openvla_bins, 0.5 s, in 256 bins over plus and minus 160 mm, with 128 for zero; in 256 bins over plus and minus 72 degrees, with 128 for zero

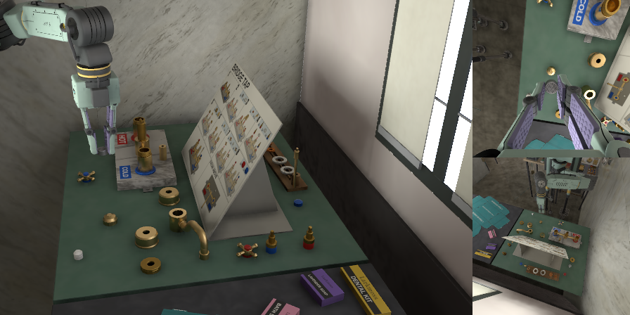R -281 -29 1140, -3 89 46, 91 -17 37, 20. Base. Camera 1456, 2 -89 -46

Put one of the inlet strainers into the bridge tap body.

128 128 128 128 128 128 31 241 142 128
